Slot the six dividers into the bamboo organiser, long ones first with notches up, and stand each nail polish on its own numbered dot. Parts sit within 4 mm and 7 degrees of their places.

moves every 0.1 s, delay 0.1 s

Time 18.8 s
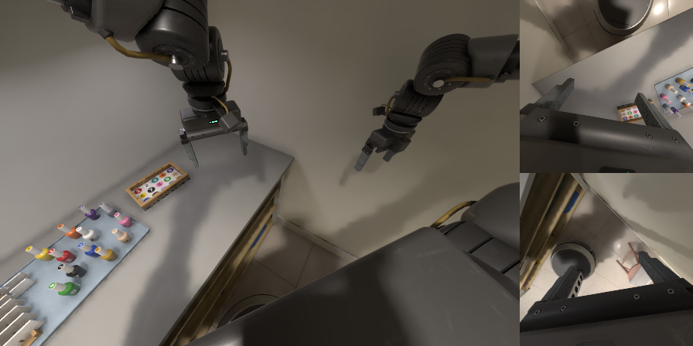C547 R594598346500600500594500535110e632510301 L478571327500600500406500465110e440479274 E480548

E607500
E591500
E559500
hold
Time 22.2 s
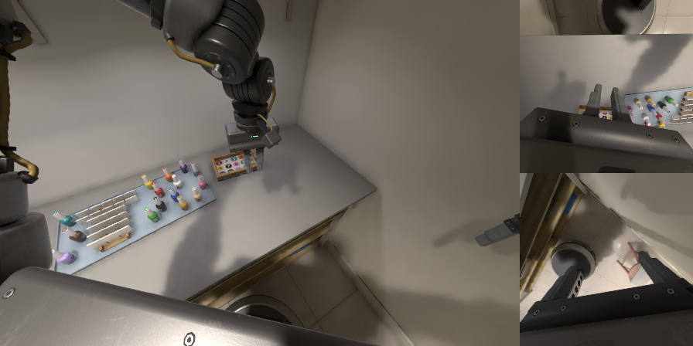C547 R641598283500600500599500484110e651510225 L493582326502600494404500471018e440481309 E510548

L446517502497479499500e438527516
L446518503497479499500e439528511
L447518503497479499500e438531506
L448517502497479499500e437536501
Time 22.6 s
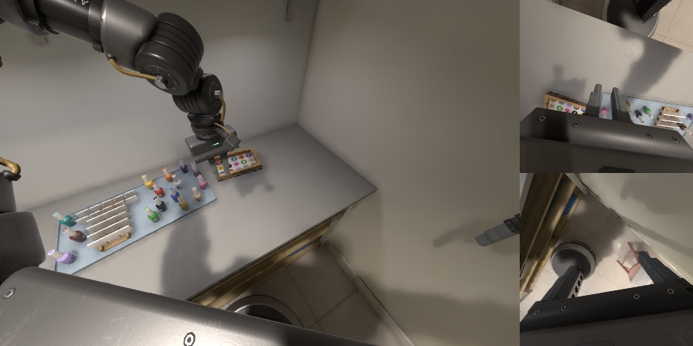C547 R641598283500600500599500484110e652510225 L471589327507599491418500443018e415490314 E510548

L447517502497479498500e437537494
L447517502498479498500e440537488
L446518502498478498500e442536481
L447518503498478498500e446534475
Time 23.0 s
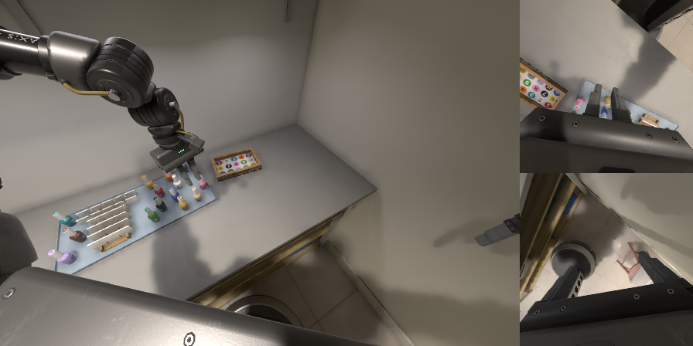C547 R641598283500600500599500484110e651510225 L449596328513599490439500421018e388506312 E510548

L448517503499479498500
L448517503499479498500
L447517503499478498500
L447518503499478497500
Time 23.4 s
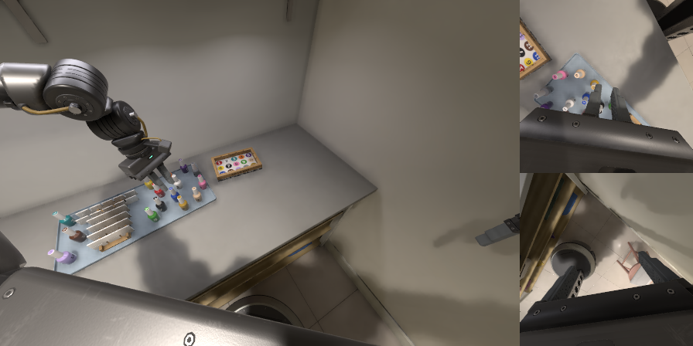C547 R641597283500600500599500484110e651510225 L429603329519598492463500407018e367519300 E510548

L447518503499479497500
L447518503500479497500
L447518504500479498500
L446517503500479498500
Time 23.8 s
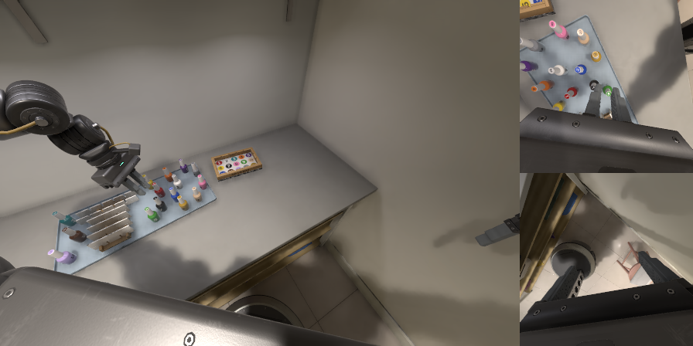C547 R641597283500600500599500484110e652510225 L404611330526597499497500400018e352534284 E510548

L447517504500479498500
L446517504501479498500
L446518504501480498500
L446517504501481498500
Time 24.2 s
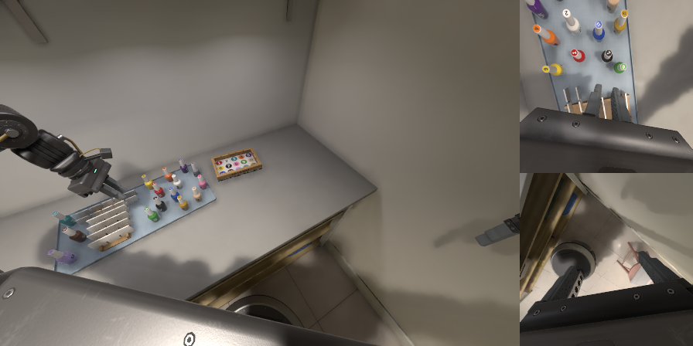C547 R641597283500600500599500484110e651510225 L382618331529595507527499404018e346547270 E510548

L446517505502481498500e495511482
L449516505502482499500e496507486
L458513504501486500500e498503491
L469509504501490500500
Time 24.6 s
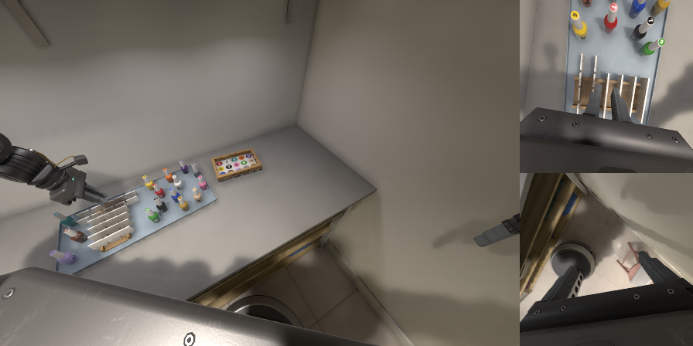C547 R641598283500600500599500484110e652510225 L361627332529594516551499414018e344553262 E510548

L482504503501494500500
L492501503
L498502501
hold
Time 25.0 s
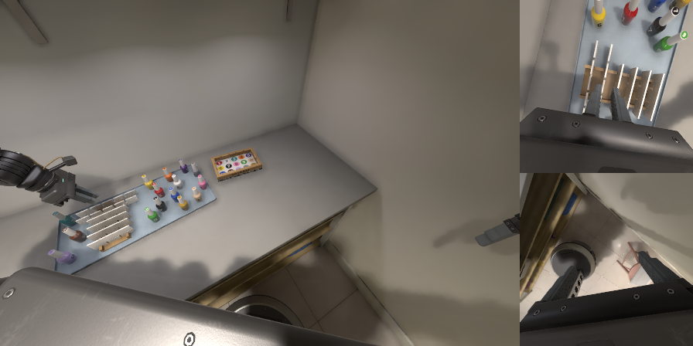C547 R641598283500600500599500484110e652510225 L354628333528594519557500418018e344553260 E510548

L500501500
L500501501
hold
hold
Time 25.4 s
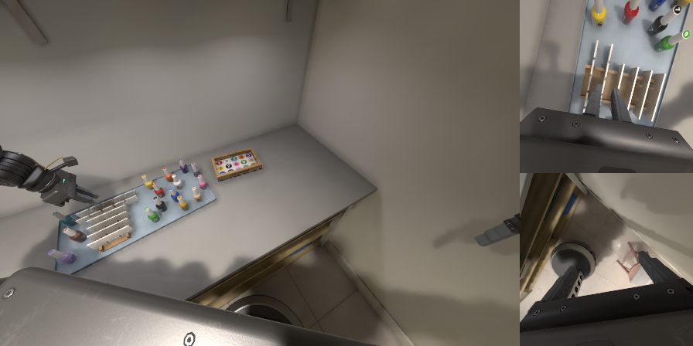C547 R641598283500600500599500484110e652510225 L354628333528594519557500418018e344553261 E510548

hold
L500506500
L500514501
L500525502500499500500
L501531504
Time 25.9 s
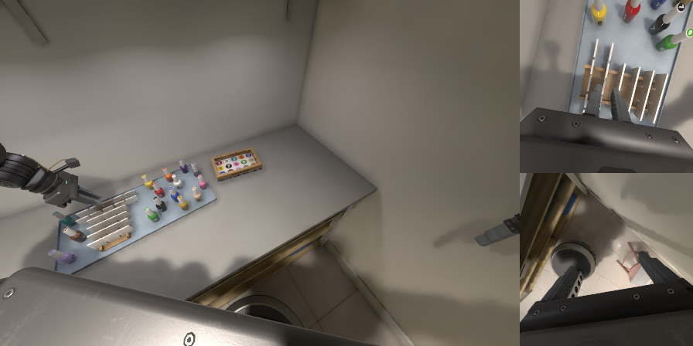C547 R641598283500600500599500484110e651510225 L354631334528594519557500418018e344553261 E510548

L501531503
L500526501
L500517500
L500509499
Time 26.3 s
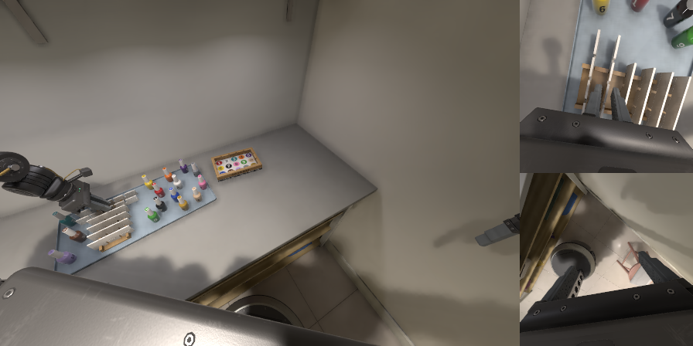C547 R641598283500600500599500484110e651510225 L354643335528594519557499418018e345552265 E510548

L500503500
hold
hold
L500500500501500500482
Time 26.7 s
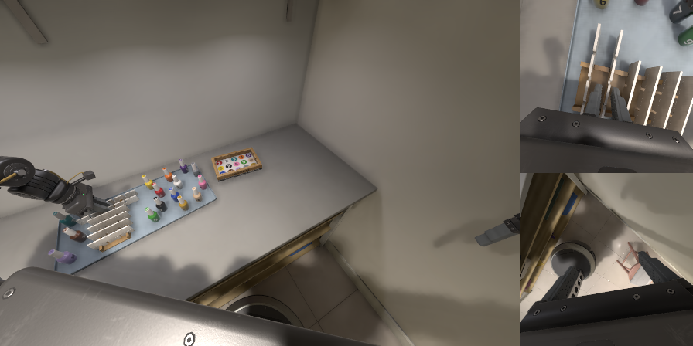C547 R641598283500600500599500484110e652510225 L354646335528594519557500418018e345552266 E510548

hold
L500500499500500500500
hold
hold
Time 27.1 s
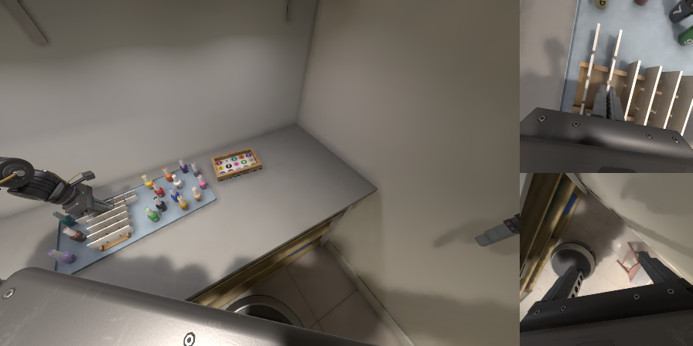C547 R641598283500600500599500484110e652510225 L354646335528594520557500418004e345553266 E510548

hold
L500498500
L500491500
L501482501
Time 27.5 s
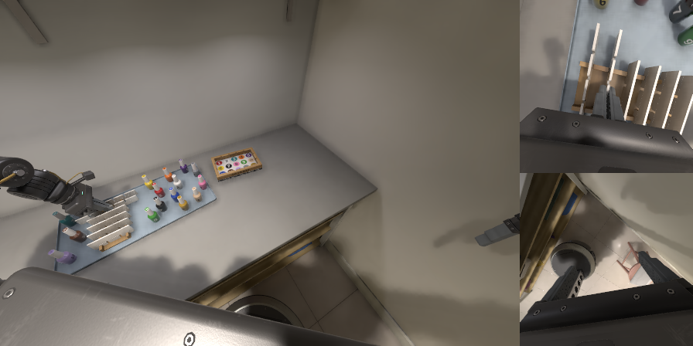C547 R641598283500600500599500484110e652510225 L354645334528594520557500418003e345552265 E510548

L502470501
L504459502
L515457509
L527462517500501500500
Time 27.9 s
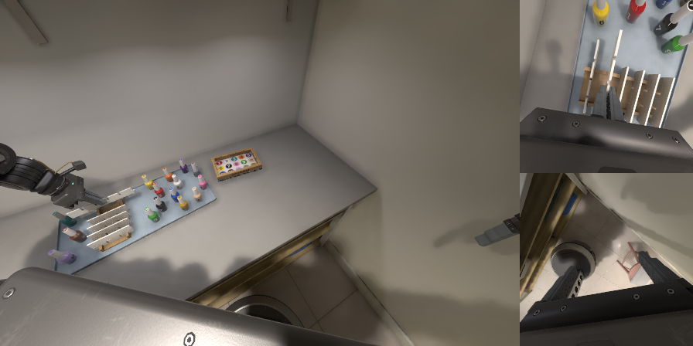C547 R641598283500600500599500484110e652510225 L355632335528594520558501418003e344552262 E510548

L539473524499502500500
L544485527499503500500
L546494528500503500500
L546497528500503499500
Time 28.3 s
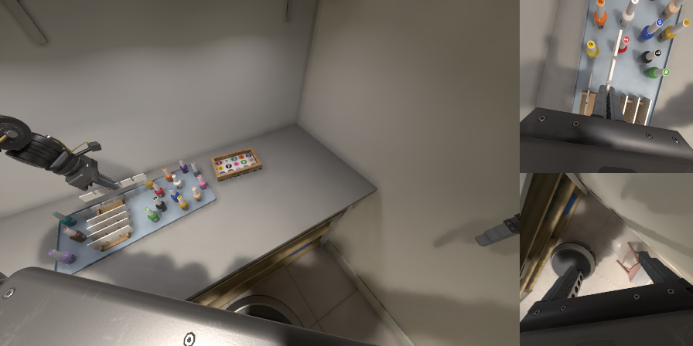C547 R641598283500600500599500484110e651510225 L371622345528594519555500417003e346548270 E510548

L547499529500502499500
L547499529501502500500
L548500529501503500500
L547500529500503500500
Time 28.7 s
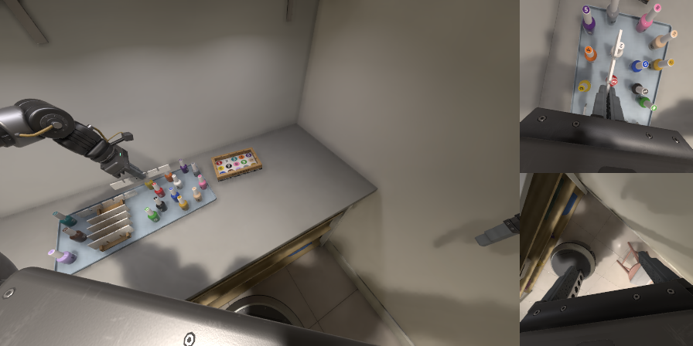C547 R641598283500600500599500484110e652510225 L391622357529594518552500415003e352544286 E510548

L547499529500503500500
L546499529501503500500
L547500529501503499500
L546500529500502499500
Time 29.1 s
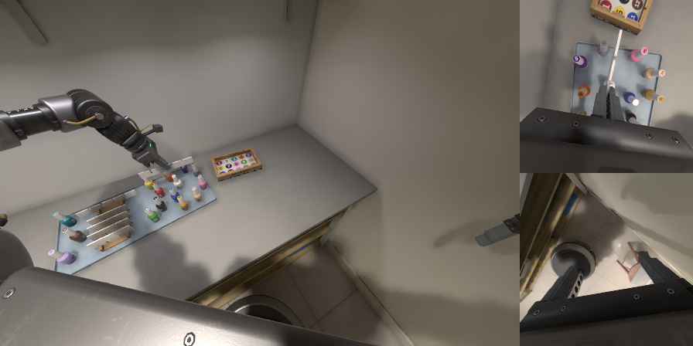C547 R641598283500600500599500484110e651510225 L410622370530594517548500412003e363541302 E510548

L546499528500502500500
L547499529501503500500
L547500528501503500500
L547499529500503500500
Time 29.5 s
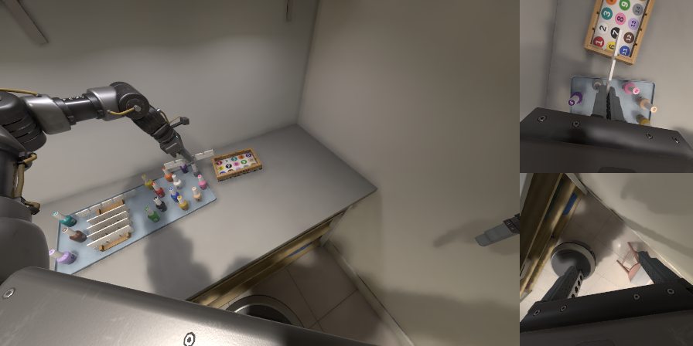C547 R641598283500600500599500484110e651510225 L430622382531594515545500411003e377541317 E510548

L547499529
L546500529500502500500
L546502528501502500500
L546505528501503500500
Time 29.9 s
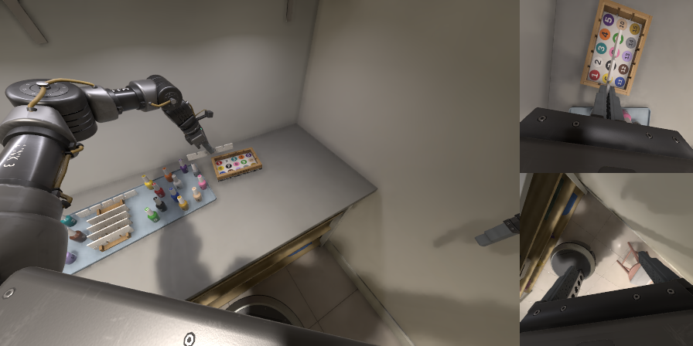C547 R641598283500600500599500484110e651510225 L449622394531594514542499409003e397541329 E510548

L542514526
L537521523501502500500
L526524516
L514520510
